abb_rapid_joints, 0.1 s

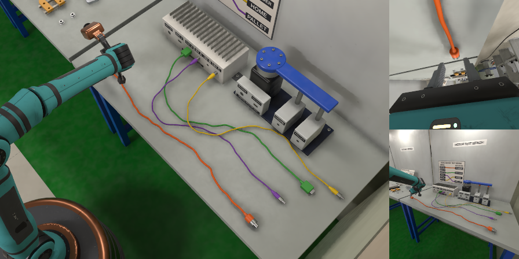R joints -21 11 105 51 61 -98, 676 396 59, -5 70 -71, -100 -8 0, 45. Camera 430 -598 1261, 25 39 -89, 80 -59 -3
MoveAbsJ [-20.9,10.6,104.9,50.8,60.8,-98.3], vmax, fine, tool0;
g_MoveTo 44.7;

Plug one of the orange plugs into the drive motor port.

MoveAbsJ [-21.7,11.1,105.6,51.4,59.4,-98.8], vmax, fine, tool0;
